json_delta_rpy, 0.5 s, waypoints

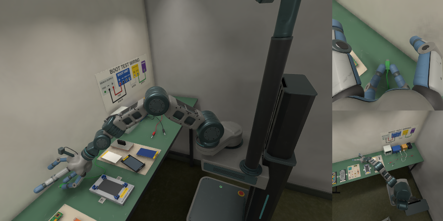R 664 559 59, 54 60 -59, 25 -78 -57, 128, tips 0 -126 136, 85 0 157, 0 21 159, -21 0 159. Base. Camera 6 752 635, 42 -76 -49, -89 -44 -9

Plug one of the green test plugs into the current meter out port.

{"arm": {"position": {"x": 12.3, "y": -76.6, "z": 174.3}, "rotation": {"roll": 9.0, "pitch": -8.1, "yaw": -2.1}, "grip": 0.78, "thumb": {"thumb_x": 0.0, "thumb_y": 0.2, "thumb_z": 0.2}, "index": {"index_x": -0.1, "index_y": 0.0, "index_z": 0.7}, "middle": {"middle_x": 0.0, "middle_y": -3.1, "middle_z": -1.4}, "ring": {"ring_x": 3.1, "ring_y": 0.0, "ring_z": -1.5}}, "base": {"forward": 0.2, "left": 0.0, "turn_left": 0.0}}
